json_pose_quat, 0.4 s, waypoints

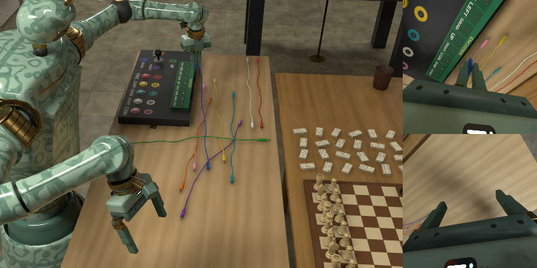R 484 -444 1002, 32 -13 -94, -39 -92 -1, 110. L 505 511 907, 0 2 -100, 90 43 1, 10. Base. Camera 664 -1176 1840, -6 79 -60, 100 9 1
{"right": {"position": [0.484, -0.444, 1.002], "rotation": [0.031, 0.965, -0.196, 0.171], "gripper": 0.110}, "left": {"position": [0.505, 0.511, 0.907], "rotation": [0.007, -0.535, -0.845, -0.009], "gripper": 0.010}, "base": [0.000, 0.000, 0.000]}

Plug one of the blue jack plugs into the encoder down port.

{"left": {"position": [0.471, 0.616, 0.907], "rotation": [-0.159, -0.423, -0.889, 0.074], "gripper": 0.000}}
